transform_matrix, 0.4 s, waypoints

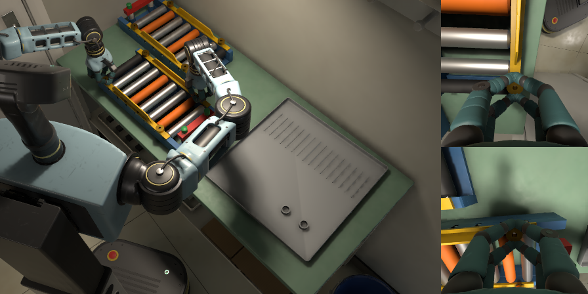R 575 -149 80, 0 0 -100, -53 -85 0, 0, tips 19 -4 131, 19 6 130, -19 4 129, -19 -2 128. L 551 191 81, 0 0 -100, -90 44 0, 0, tips 19 2 130, 19 -4 130, -19 -2 129, -19 5 130. Base. Camera -305 -480 1264, 51 15 -85, 29 -96 0
right matrix: 0.847 -0.532 0.001 0.575 -0.532 -0.847 0.003 -0.149 -0.001 -0.003 -1.000 0.080; gripper: 0.000; thumb: 0.019 -0.004 0.131; index: 0.019 0.006 0.130; middle: -0.019 0.004 0.129; ring: -0.019 -0.002 0.128
left matrix: -0.444 -0.896 0.002 0.551 -0.896 0.444 -0.002 0.191 0.001 -0.003 -1.000 0.081; gripper: 0.000; thumb: 0.019 0.002 0.130; index: 0.019 -0.004 0.130; middle: -0.019 -0.002 0.129; ring: -0.019 0.005 0.130
base: 0.000 0.000 0.000

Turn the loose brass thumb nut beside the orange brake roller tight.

right matrix: 0.941 -0.339 -0.002 0.574 -0.339 -0.941 0.002 -0.150 -0.002 -0.001 -1.000 0.081; gripper: 0.015; thumb: 0.018 -0.016 0.131; index: 0.019 0.017 0.131; middle: -0.019 0.017 0.132; ring: -0.019 -0.017 0.132
left matrix: -0.257 -0.966 0.001 0.551 -0.966 0.257 -0.003 0.189 0.002 -0.002 -1.000 0.082; gripper: 0.016; thumb: 0.018 0.017 0.131; index: 0.019 -0.017 0.131; middle: -0.019 -0.017 0.131; ring: -0.019 0.017 0.131
